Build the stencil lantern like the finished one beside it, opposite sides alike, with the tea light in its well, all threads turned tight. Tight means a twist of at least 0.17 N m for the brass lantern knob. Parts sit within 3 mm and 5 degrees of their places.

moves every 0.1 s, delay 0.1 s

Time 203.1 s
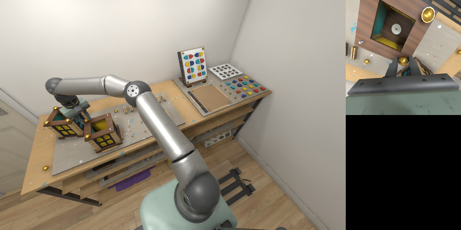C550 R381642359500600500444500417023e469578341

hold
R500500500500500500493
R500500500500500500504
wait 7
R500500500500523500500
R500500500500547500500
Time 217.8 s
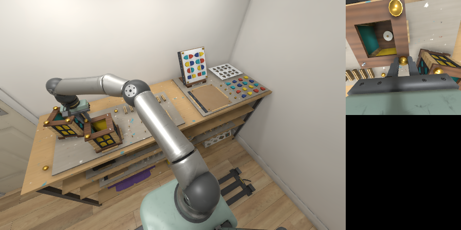C550 R381642359500600500402500480023e468575338

R500500500500557500500
R500500500500556500500
R500500500500556500500e498494494
R500500500500556500500
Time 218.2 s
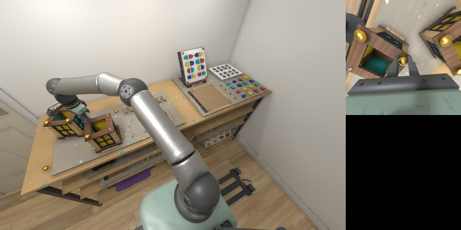C550 R381642359500600500415500552023e467572336

R500500500500556500500
R500500500500556500500
R500500500500556500500
R500500500500557500500e496495493
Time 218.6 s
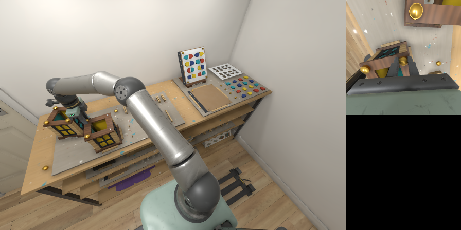C550 R381642359500600500494500600023e466568331

R500500500500556499500
R500500500500556499500
R500500500500556500500
R500500500500556500500
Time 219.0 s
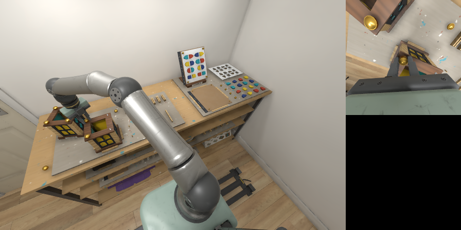C550 R381642359500600500572500570023e464565328

R500500500500556500500e496496493
R500500500500556500500
R500500500500556499500
R500500500500556499500
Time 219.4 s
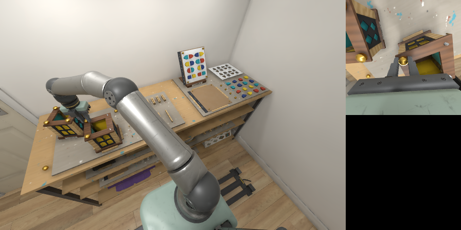C550 R381642359500600500600500492023e462564324

R500500500500556500500
R500500500500556500500
R500500500500556499500e496498492
R500500500500556499500
